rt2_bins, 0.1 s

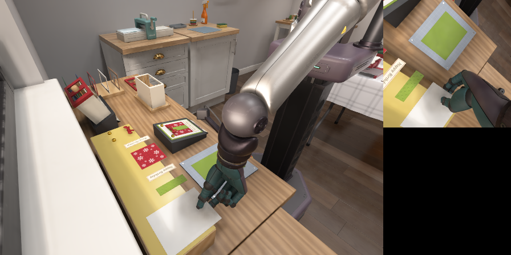R 674 153 73, 71 -2 -71, -71 1 -71, 3, tips 15 36 125, 24 55 126, 6 53 125, -10 40 65, -21 39 59. Base. Camera 855 337 486, -49 -63 -60, -79 62 0

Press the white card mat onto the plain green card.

0 128 128 128 128 128 128 255 128 129 128 128 128 128 128 128 128 128 128 128 128 128 128 128 128 128
